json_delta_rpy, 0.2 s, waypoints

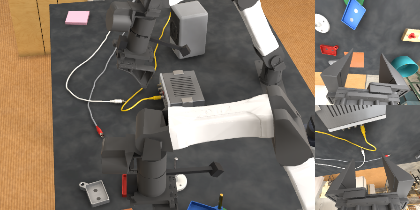R 459 -174 117, 27 4 -96, -14 99 1, 75. L 399 292 115, 0 0 -100, -2 100 0, 75. Camera 458 974 1023, -3 -75 -66, -100 3 1

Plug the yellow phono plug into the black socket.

{"right": {"position": {"x": -1.8, "y": -0.8, "z": 5.4}, "rotation": {"roll": -0.3, "pitch": 1.3, "yaw": 0.1}}, "left": {"position": {"x": 0.0, "y": -0.1, "z": 0.0}}}
